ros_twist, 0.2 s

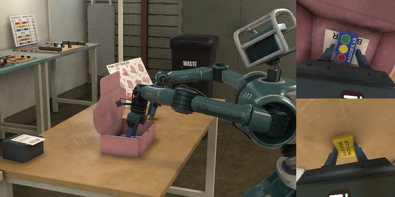R 549 -432 17, 27 9 -96, -33 94 0, 50. L 587 -42 41, 25 -5 -97, -18 -98 0, 66. Base. Camera 308 1660 660, 12 -96 -25, -99 -12 1

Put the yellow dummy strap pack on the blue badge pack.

right_twist: {linear: {x: 0.000, y: 0.000, z: 0.000}, angular: {x: 0.00, y: 0.00, z: 0.00}}
right_gripper: {position: 0.038}
left_twist: {linear: {x: 0.000, y: 0.000, z: 0.000}, angular: {x: 0.00, y: 0.00, z: 0.00}}
left_gripper: {position: 0.066}
cmd_vel: {linear: {x: 0.000, y: 0.000}, angular: {z: 0.00}}
